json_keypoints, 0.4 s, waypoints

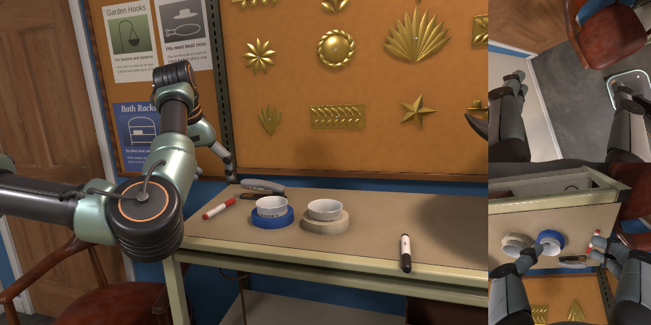R 480 -460 172, 34 -3 -94, 5 100 -2, 71, tips 0 -50 146, 12 38 141, -12 38 141. L 336 333 273, 41 15 -90, -35 -89 -30, 126, tips 0 75 145, 12 -74 147, -12 -74 147. Camera -230 -868 426, 88 40 -28, 39 -92 -10
{"right": {"points": [439.2, -455.9, 285.1, 477.7, -505.1, 172.9, 481.9, -413.9, 171.5], "thumb": [0.0, -50.0, 145.9], "index": [11.5, 38.4, 140.7], "middle": [-11.5, 38.4, 140.7]}, "left": {"points": [286.7, 314.8, 381.6, 310.1, 267.9, 251.2, 361.3, 397.3, 295.7], "thumb": [0.0, 75.2, 145.4], "index": [11.5, -74.1, 146.5], "middle": [-11.5, -74.1, 146.5]}}

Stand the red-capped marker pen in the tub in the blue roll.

{"right": {"points": [483.7, -433.6, 249.3, 531.4, -468.3, 139.8, 539.3, -402.9, 142.3], "thumb": [0.0, -33.4, 132.1], "index": [11.5, 27.7, 131.0], "middle": [-11.5, 27.7, 131.0]}, "left": {"points": [286.6, 315.2, 381.4, 310.1, 268.2, 251.1, 361.3, 397.6, 295.6]}}
